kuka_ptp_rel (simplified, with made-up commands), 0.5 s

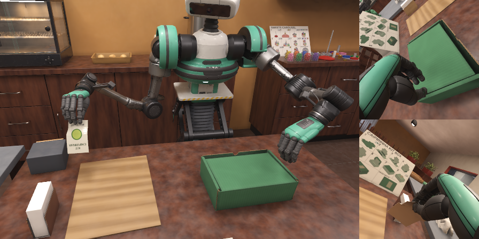R joints 5 6 71 122 68 -75 -46, 359 -547 965, 66 -6 -75, 74 -10 66, 0, tips 15 41 124, 21 52 125, 4 51 125, -12 48 121, -28 49 109. L joints 62 29 -40 72 84 -84 -56, 577 126 901, 0 -4 -100, -12 99 -4, 13, tips 15 -33 124, 21 -60 125, 4 -61 125, -13 -61 122, -28 -63 109. Torso joints 238. Base. Camera 1144 -342 1331, -88 17 -44, 18 98 2

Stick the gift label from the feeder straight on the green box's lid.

R: PTP_REL {A1 -2.80, A2 3.17, A3 -30.67, A4 7.70, A5 -35.81, A6 14.84, A7 32.20}
L: PTP_REL {A1 -0.02, A2 -0.06, A3 -0.02, A4 -0.21, A5 0.01, A6 0.04, A7 -0.15}
